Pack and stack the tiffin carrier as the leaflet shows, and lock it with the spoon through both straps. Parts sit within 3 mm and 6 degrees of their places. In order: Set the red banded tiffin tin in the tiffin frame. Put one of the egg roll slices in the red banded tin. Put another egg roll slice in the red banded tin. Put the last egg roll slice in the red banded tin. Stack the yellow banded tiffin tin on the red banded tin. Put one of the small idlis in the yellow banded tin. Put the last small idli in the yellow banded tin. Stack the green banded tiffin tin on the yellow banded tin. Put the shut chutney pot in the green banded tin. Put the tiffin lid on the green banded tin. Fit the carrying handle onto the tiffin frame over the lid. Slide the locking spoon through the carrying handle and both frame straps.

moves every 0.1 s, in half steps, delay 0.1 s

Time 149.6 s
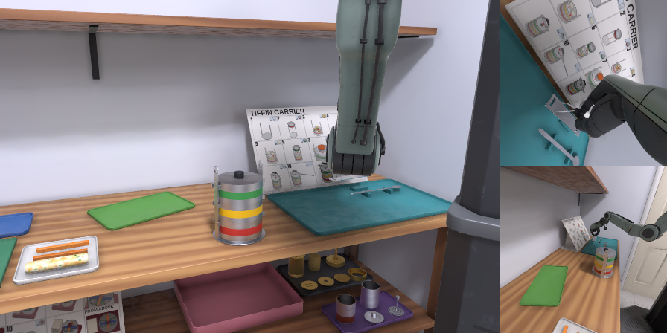C515 R581580565546586520461499592001t519541648i522568650m508554577r487551568e550543443

R428454434498498501500
R428456434497496499500
R428456434497496499500
R429456431498498501500
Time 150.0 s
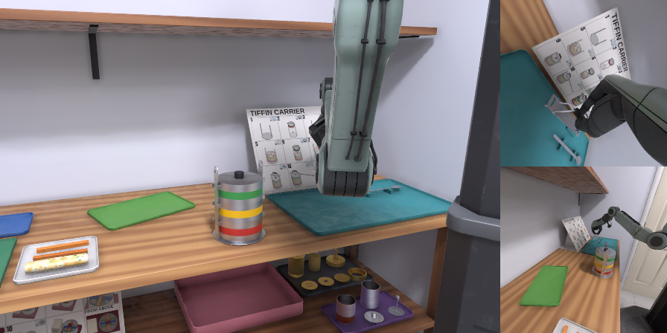C515 R562569549546586522458499591001t519541648i522568650m508554575r486552567e543549432

R429456431498498501500
R428456434
R428456434
R426456435498498501500
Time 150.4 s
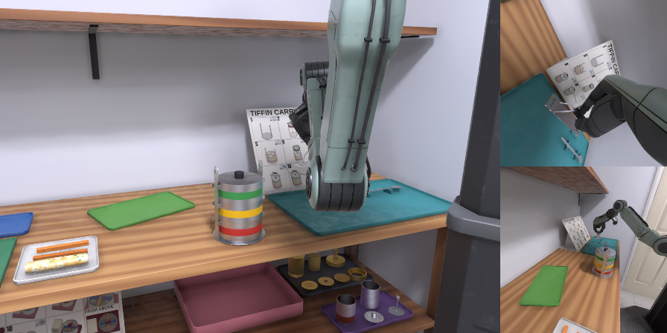C515 R547559534545586523456499590001t519541648i522568650m508554575r486552567e538553423

R426458435
R424458436
R424460434496502502500
R422462435
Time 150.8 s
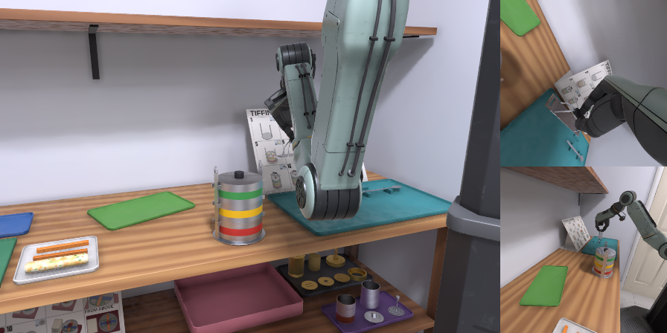C515 R530549520545586524455499590001t519541648i522568650m508554575r486552567e533554417

R420466435
R419474434497500499500
R420486431497498499500
R420496431498494501500
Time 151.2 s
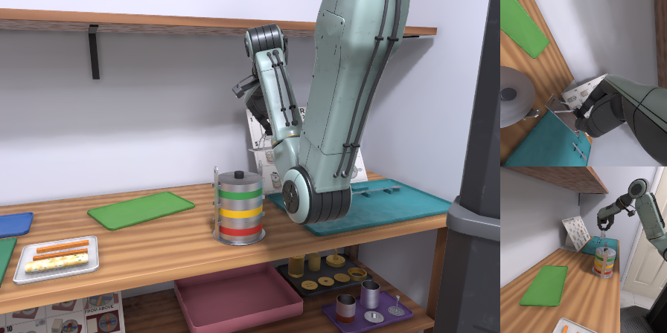C515 R515543507545587523456499590001t519541648i522568650m508554575r486552567e527555415

R424506434498494501500
R430512439498494501500
R449512455498494501500
R470510472
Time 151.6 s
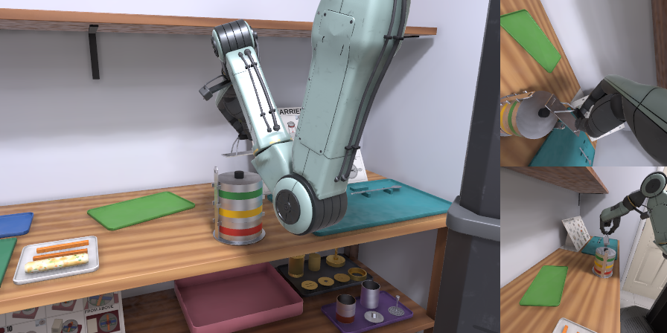C515 R498542492544587524453500588001t519541648i522568650m508554575r487552567e524556408

R485506487498498501500
R493502494
hold
hold
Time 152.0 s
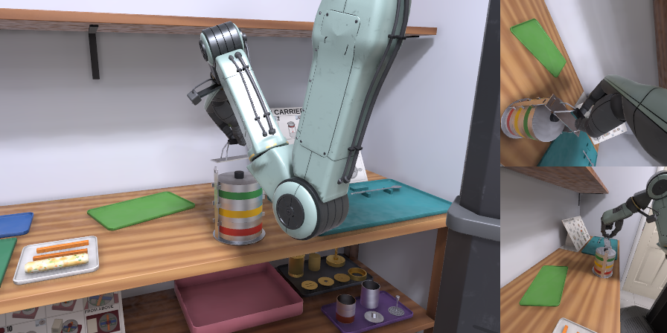C515 R492544487543587524450500587001t519541648i522568650m508554575r487552567e524556406

hold
R500500500500502500500
R500502500
R497502499503504501500t503516495
R499502498503504501500
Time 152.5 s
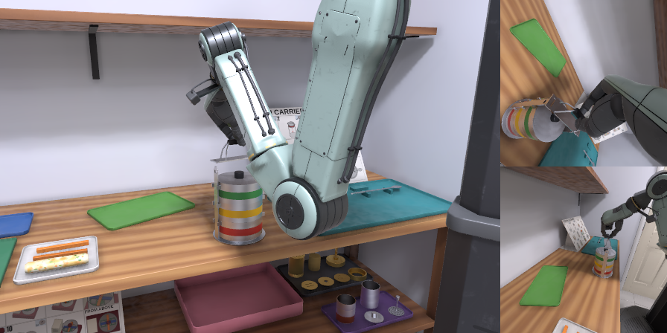C515 R492544486543587524451500587001t519541648i522568650m508554575r487552567e524556406

R500502500503504501500
R500504500503504501500
R500504500502504499500
R500504500502504499500
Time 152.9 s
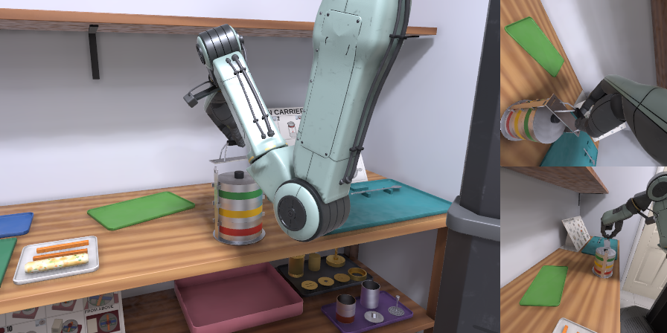C515 R492545486543587524454498589001t520541648i522568650m508554575r486552567e525556405

R499508498
R499512498
R500514500
R500514500
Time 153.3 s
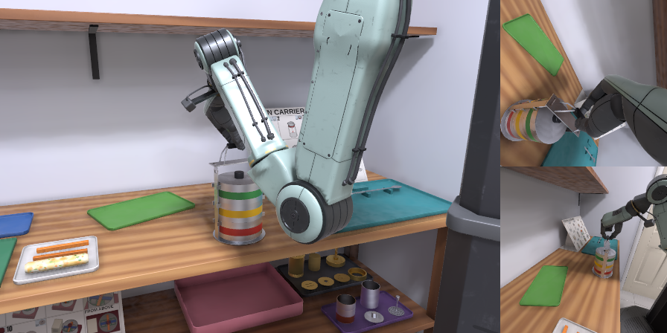C515 R492547486544586524456497590001t520541648i522568650m508554575r486552567e526557403

R500516500
R500516500
R502516499
R502514499
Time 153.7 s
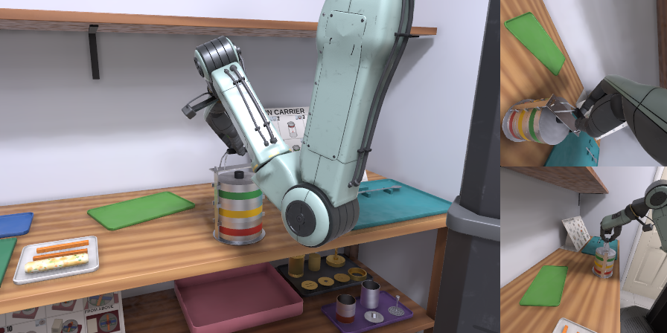C515 R492550486544586524456497590001t520541648i522568650m508554575r486552567e528557401

R500508500
hold
hold
Rt502512497i501490497
Rt501504499i501497499
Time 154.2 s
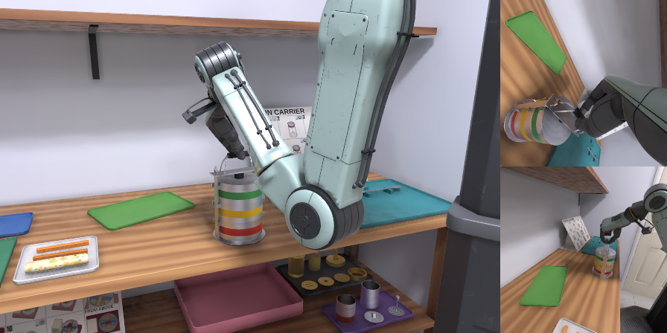C515 R492553486544586524456497590001t520541648i522568650m508554575r487552567e529557400

Rt500499500i500500499
Ri500500499
Rt500499500i500501500
Rt500499500
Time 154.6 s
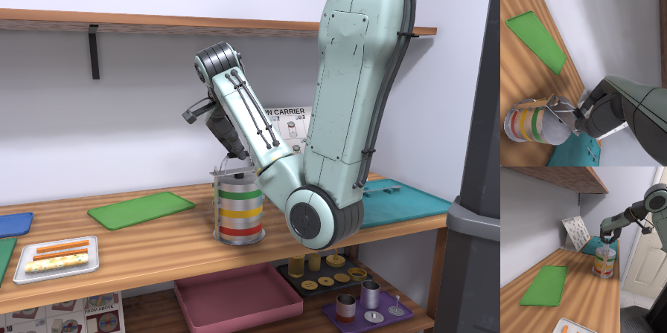C515 R492552486544586524456497590004t519539649i522570650m508554575r486552567e529557400

Rt500497500i500503500
R500500500t500493500i499508500m500499503r500499503
Rt500494500m500499505r500499506
Rt500497500m500499510r500499506
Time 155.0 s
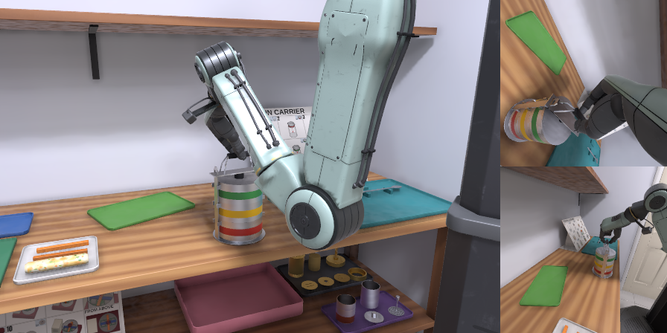C515 R492552486544586524456497590008t519536649i522573650m508554576r487551568e529557400

Ri499502500r500499507
Rt500501500m500500504r500499506
Rm500500503r500498505
Rm500500503r500499503
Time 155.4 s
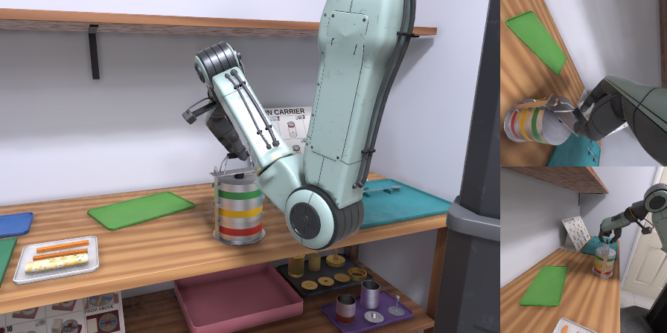C515 R492553486544586524456497590014t519533649i521579650m508552585r487550577e529557400

hold
Rm500500503
hold
R500498500
R500484500
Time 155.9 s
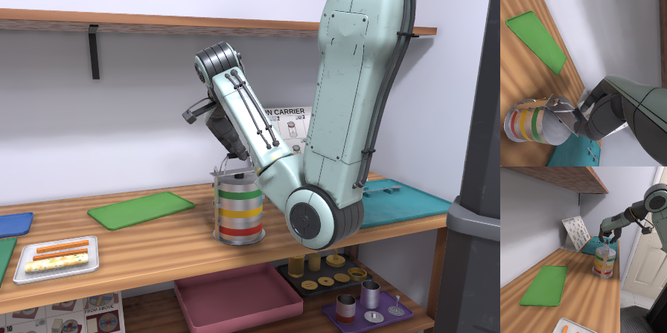C515 R492552486544586524456497590013t519533649i521579650m508552589r487549579e529557400

R501470502
R507472510502500504500
R513482518502500505500
R511490515
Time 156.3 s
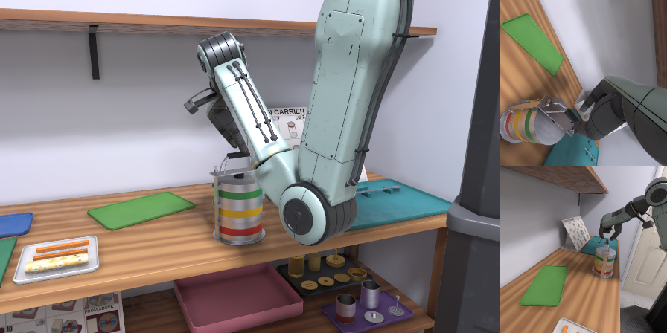C515 R492548487543587525456496590013t519533649i521579650m508552589r487549579e527557403

R505496506501500502500
hold
hold
hold
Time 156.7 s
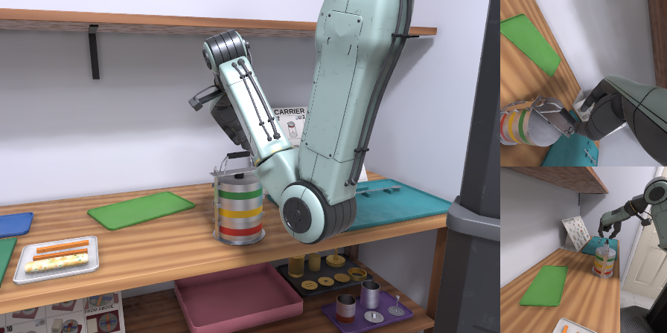C515 R494547489541587526456495590013t519533649i521579650m508552589r487549579e527557403

Rt500495501i500507502m499500505
Rt500481503i501518503m498506526
Rt500467502i504531502m497532551
Rt501464499i508534499m500561553
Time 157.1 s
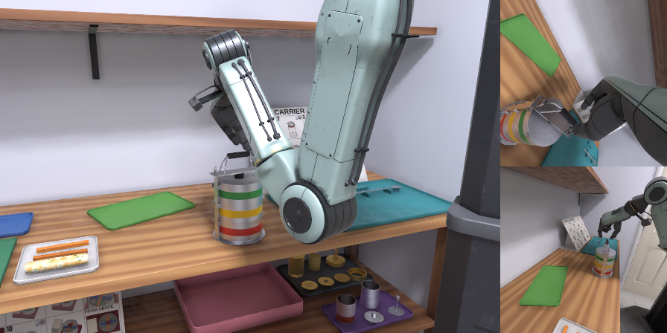C515 R494547489541587526456495590031t519523651i521592653m506553606r487549579e527557403

Rt500471496i506526496m502560533
Ri506515496m502545509
Rm502521500
Rt500497499
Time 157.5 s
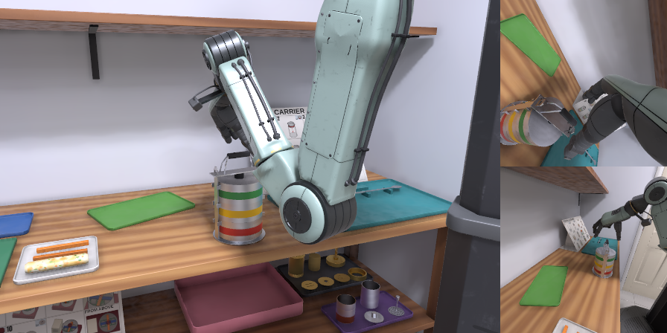C515 R494547489541587526456495590112t519489648i529619651m508620650r487549579e527557403

R501498502t500501500i501503499m500497500
R505492506501500502500t500505501i501499499m500491500
R515488513502500505500t500509501i501495499m500488500
R537488529503500512500t500511501i501494499m500488500
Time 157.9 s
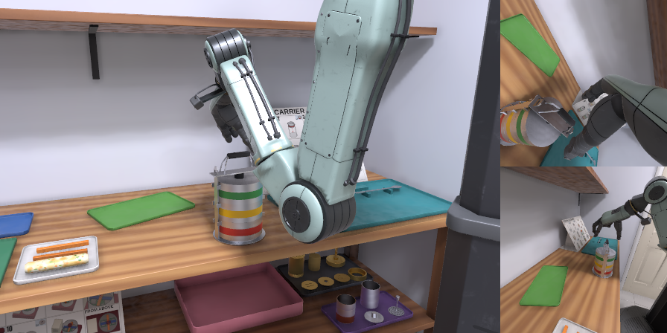C515 R495545490540588526456494590108t519491648i530616652m508618650r487549579e527557404

R558492546506502517500t500511500m500489500
R568500557509502520500t500511500i500495499m500489500
R570508561511500519500t500511500i500493499m500489500
R567514564513500514500t500511500i500490500m500489500
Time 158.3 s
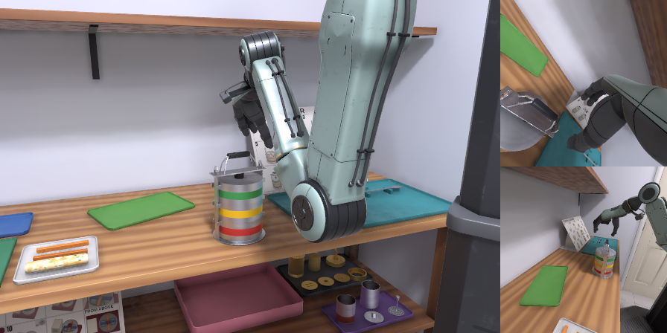C515 R507545501529591530458484589083t519505649i531610650m508604650r487549580e531557404

R566520571515498513500t500511500i500490500m500489500
R567528575514496511500t500510500i500489500m500489500
R569532574515496509500t500509500i500489500m500489500
R568534572515494509500t500509500i500489500m500489500
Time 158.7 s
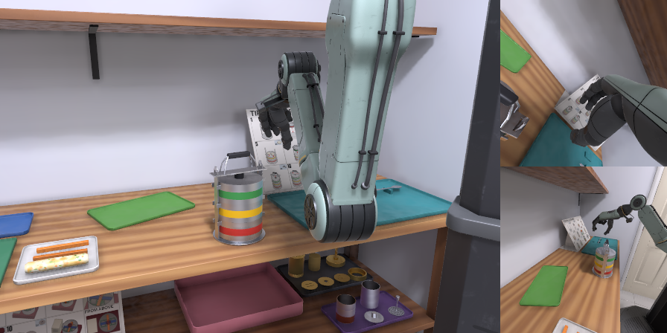C515 R521550517519590539458472586057t519518649i531597650m508590650r487549580e536557403

R567536570514494507500t500509500i500489500m500489500
R571536569513496505500t500510500i500489500m500495500
R573534568510496507500t500510500i500489500m500495500
R578532565505496506500t500505500i500494500
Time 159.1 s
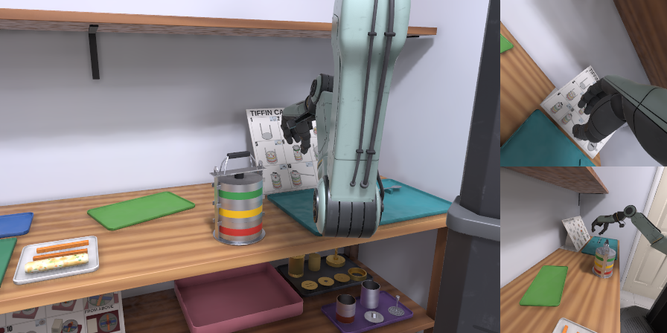C515 R537557533513587547457462582034t519529649i531583650m508579650r487549580e539557406

R584530563502498505500t500504500i500495500
R586526558499500507500t500502499
R587522555494500507500t501508498i499495499m500496499r500500498
R590518551489500505500t500501500i500499500m500499500r500500501
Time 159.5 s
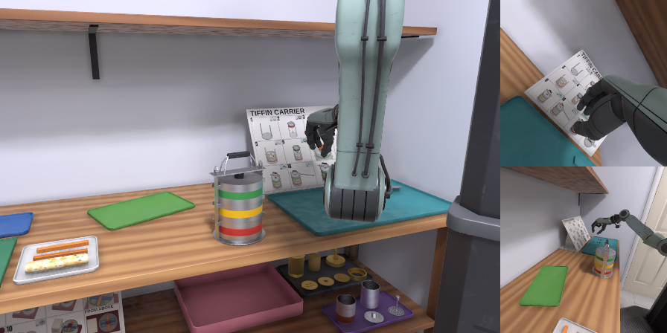C515 R555563547507588547458459581024t520534649i531577650m508577650r487549579e545554417

R594514547485502505500t500500501i500501500m500501500r500500501
R598512541478504506500t499498501r500500501
R598510536474504505500
R596506533474502505500
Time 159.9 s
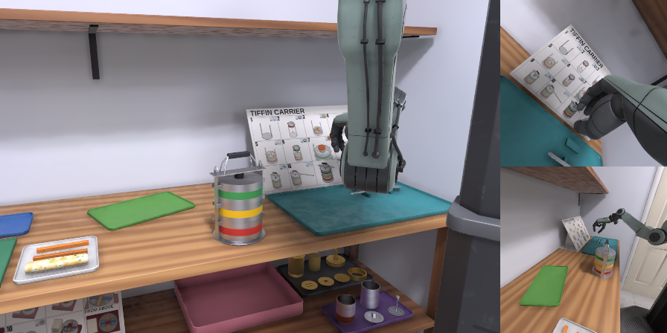C515 R576567556503594534461469587023t520535649i531577650m508577650r487549580e556547434

R589504527475502503500
R583502523475502503500
R574502517477502504500
R568502513481500502500
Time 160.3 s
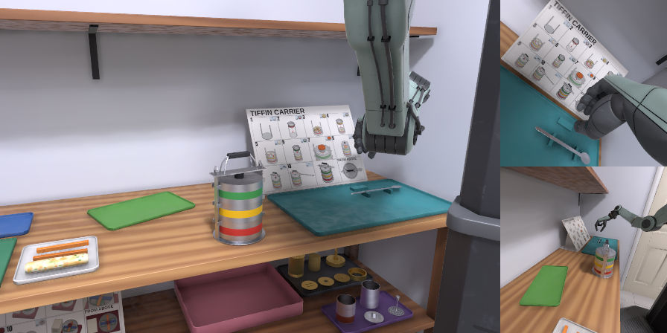C515 R596568561499599515462486591023t519535649i531577650m508577650r487549580e570532451

R558502511483500501500
R548502509487500501500
R530502504491500500500
R512500501
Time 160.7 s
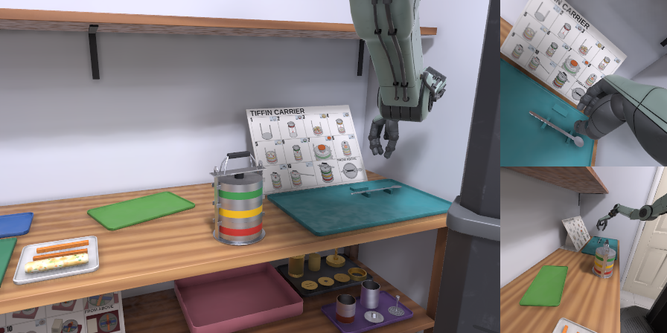C515 R608569563497600503462496592023t519535649i531577650m508577650r487549580e580517461

hold
hold
hold
R500504500
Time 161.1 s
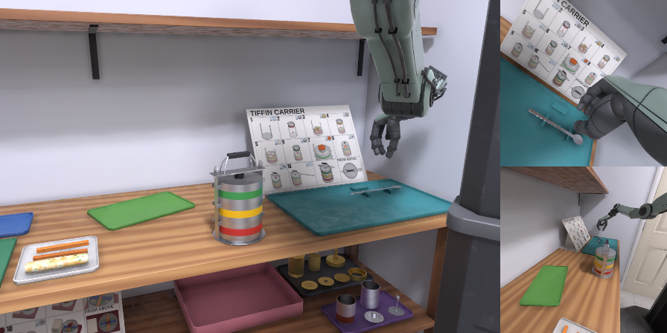C515 R608569563498600502462497593023t519535649i531577650m508577650r487549580e581515462

R500516500e499518498
R500530500e500536500
R500544500e502546499
R500550500e502544499
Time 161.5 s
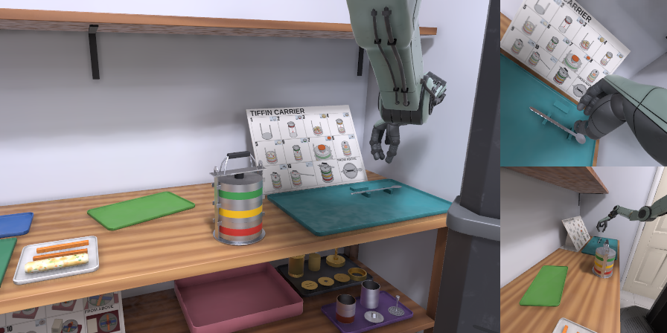C515 R608575563498600502462497593023t519535649i531577650m508577650r487549580e581519462

R500552500e499542498
R500544500e499542498
R500538500e500542500
R500540500e500542500
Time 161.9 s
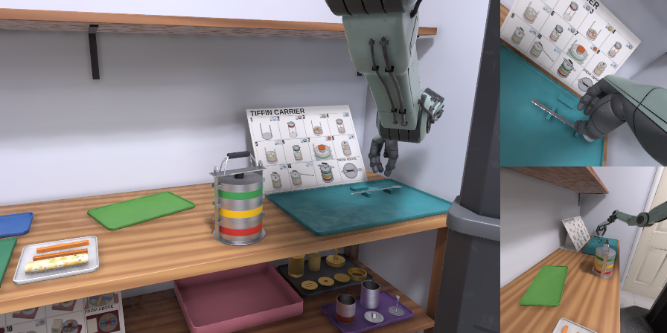C515 R608585563498600502462497593023t519535649i531577650m508577650r487549580e581528462

R500536500e500542500
R500522500e499536498
hold
hold
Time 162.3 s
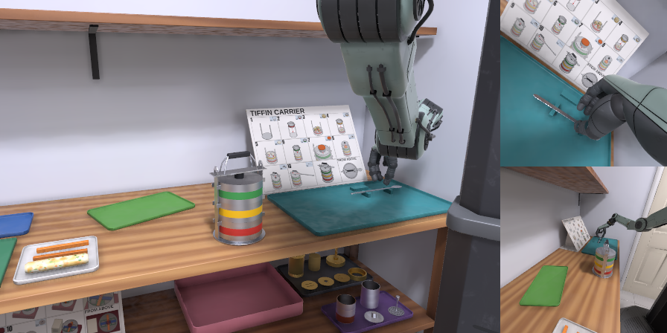C515 R608592563498600503462497593023t519535649i531577650m508577650r487549580e581537462

hold
hold
hold
R502514499
R501528497501500502500
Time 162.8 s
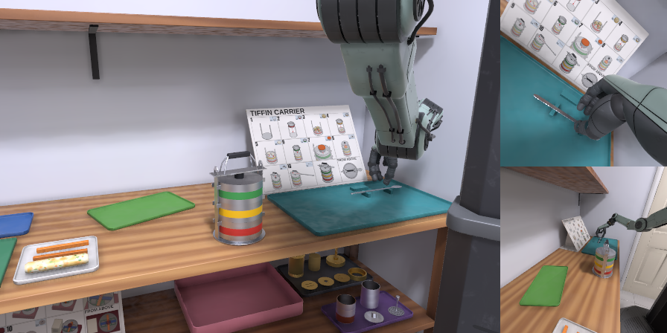C515 R608592563498600503462497593023t519535649i531577650m508577650r487549580e581537462

R499530498
R500524500502500499500
R500518500
R499514498
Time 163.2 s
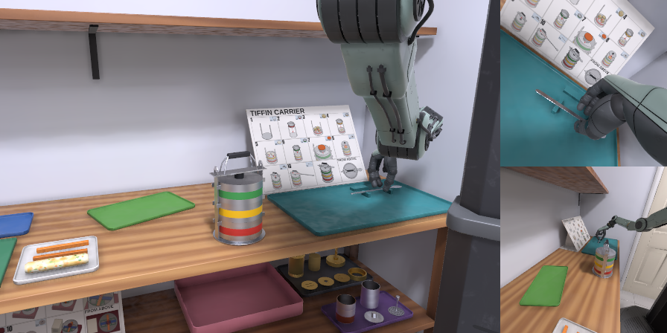C515 R609597563497600503462496593023t519535649i531577650m508577650r487549580e581537462

R500508500
hold
hold
hold
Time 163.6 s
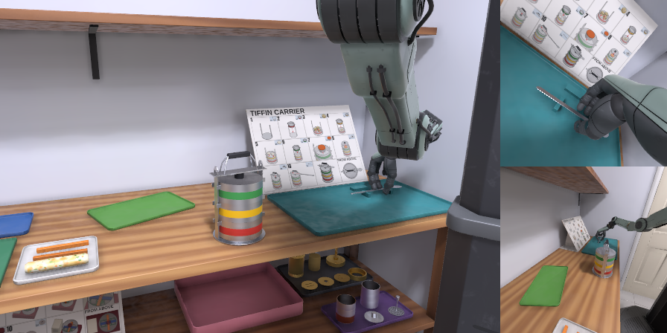C515 R609600563498600503462496593023t519535649i531577650m508577650r487549580e581537462

Rt500504500i500496500m500497500
Rt500506500i500495500m500495500
Ri500494500m500495500
Rt500505500i500494500m500495500
Rt500505500i500494500m500495500
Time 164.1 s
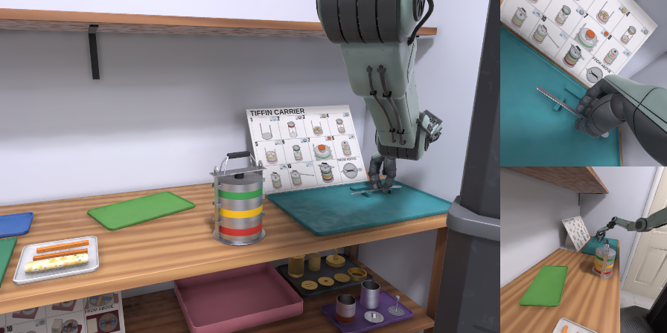C515 R609600563498600503462496593013t519540649i531572650m508573650r487549580e581537462

Rt500505500i500494500m500495500
Rt500502500m500495500
Rt500502499i499498499m500499499
Rt501507497i499497498m500498498r500500499
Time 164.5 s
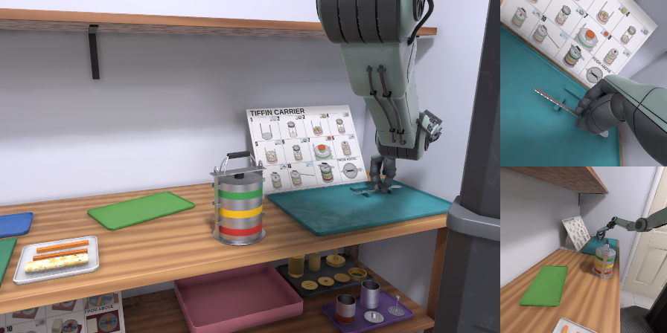C515 R609600563498600503462496593006t519543650i531567651m508568650r487549580e581537462

Rt501512496i499496498m499497498r500500496
Rt501511497
Rt501509498r500500496
Ri499495498r500500497
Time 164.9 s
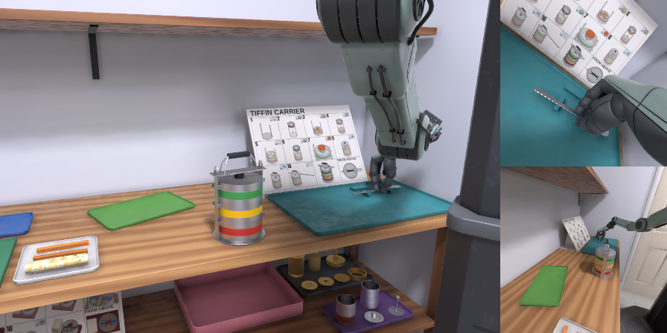C515 R609600563498600503462496593004t519545648i531567650m508568650r487549576e581537462

Rr500500497
Rr500500497
R495498498t501509497m500496498r500501497
R489494494
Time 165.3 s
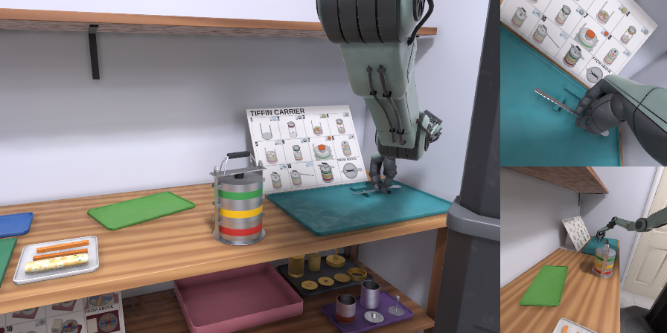C515 R609600563498600503462496593004t519544649i531567650m508568650r487549573e581537462

R481494491r500501497
R472498487
R470498487
R471502489r500501498
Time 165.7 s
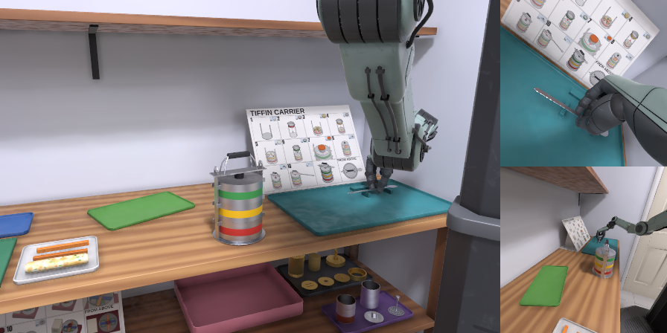C515 R604599561498600504462496593004t519544649i531567650m508568650r487550569e578543459

R481502493
R492500497
hold
hold
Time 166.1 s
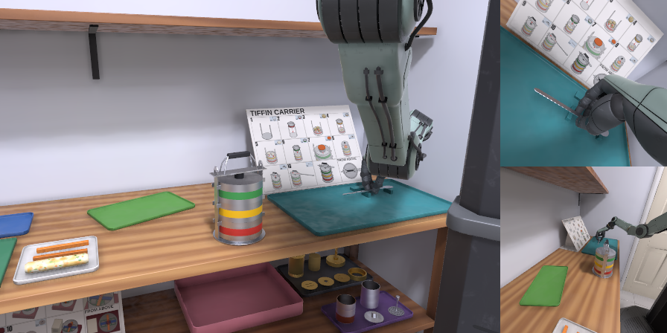C515 R600599560498600503462496593004t519544649i531567650m508568650r487551568e575547457

Rt501507498i499496499m500497499r500501500
Rt500502500i500499500m500499500r500501500
Rt500499500i500501500m500501500r500499500
Rr500499500
Rt500499500i500501500m500501500
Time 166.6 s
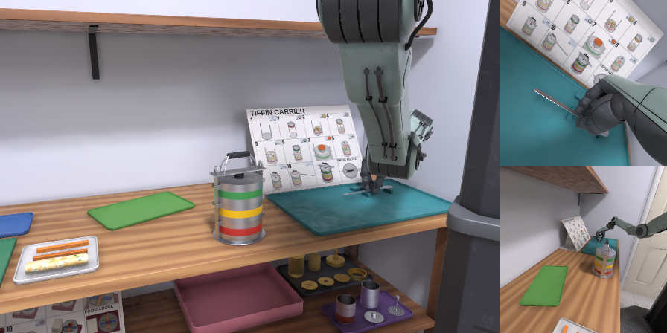C515 R600599560498600503462496593006t519543649i531567650m508569650r487551567e575547457

Ri500501500m500501500
Rt500497500i500503500m500503500
Rt500494500i500507500m500506500r500499503
Rr500499506
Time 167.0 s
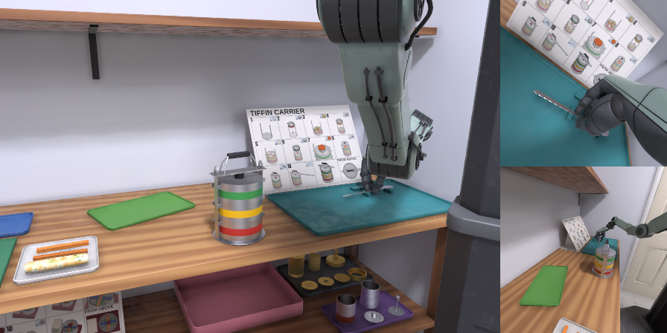C515 R600599560498600503462496593008t519542649i531569650m508570650r487551568e576547457

Rr500500508
Rr500499507
Rt501500500r500499506
R502500499
